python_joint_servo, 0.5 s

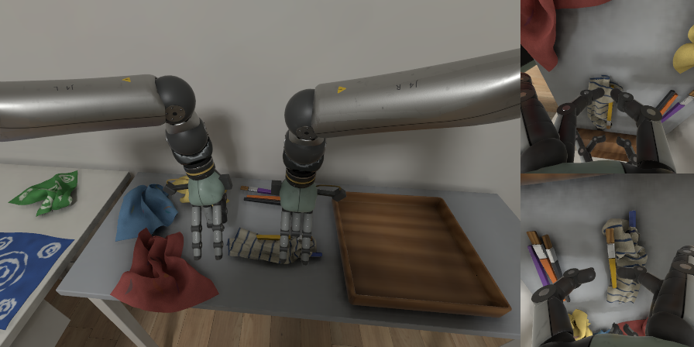R joints 116 11 -119 96 -64 23 -5, 527 -39 61, 0 0 -100, -100 2 0, 28, tips 0 -25 129, 23 99 132, 0 20 130, -23 100 131. L joints 107 37 -107 103 -72 21 -23, 510 134 71, -9 -20 -98, 100 -3 -9, 8, tips 0 14 145, 23 -102 129, 0 -12 146, -23 -103 129. Torso joints 618. Base. Camera 140 8 553, 75 7 -66, 9 -100 0
right.servo_j([2.026, 0.196, -2.084, 1.678, -1.109, 0.395, -0.095])
right.gripper.move(0.028)
right.move_thumb(0.000, -0.025, 0.129)
right.move_index(0.023, 0.099, 0.132)
right.move_middle(0.000, 0.020, 0.130)
right.move_ring(-0.023, 0.100, 0.131)
left.servo_j([1.873, 0.639, -1.860, 1.801, -1.258, 0.368, -0.402])
left.gripper.move(0.008)
left.move_thumb(0.000, 0.014, 0.145)
left.move_index(0.023, -0.102, 0.129)
left.move_middle(0.000, -0.012, 0.146)
left.move_ring(-0.023, -0.103, 0.129)
torso.move(0.618)
base.move(0.000, 0.000, 0.000)

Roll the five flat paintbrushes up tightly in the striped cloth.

right.servo_j([2.015, 0.193, -2.111, 1.696, -1.078, 0.376, -0.070])
right.gripper.move(0.024)
right.move_thumb(0.000, -0.022, 0.129)
right.move_index(0.023, 0.101, 0.130)
right.move_ring(-0.023, 0.103, 0.129)
left.servo_j([1.880, 0.533, -1.936, 1.827, -1.209, 0.362, -0.294])
left.gripper.move(0.009)
left.move_index(0.023, -0.103, 0.129)
